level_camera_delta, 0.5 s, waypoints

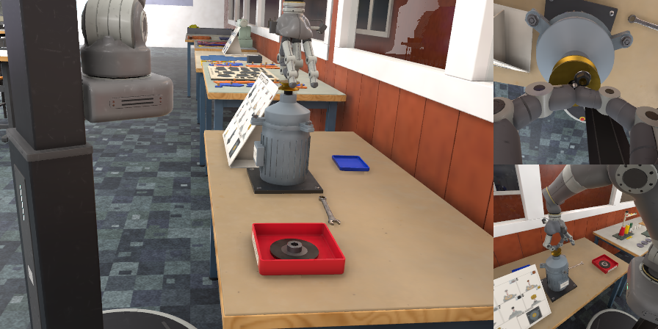R 127 173 1355, 0 100 0, 27 0 -96, 0, tips 0 -11 157, 30 109 169, 0 7 160, -30 108 169. Base. Camera 488, 1 31 95, 100 -4 0

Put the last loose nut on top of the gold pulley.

R500501501500615501501t500505498i500487507m500492496r500488506 B500500500
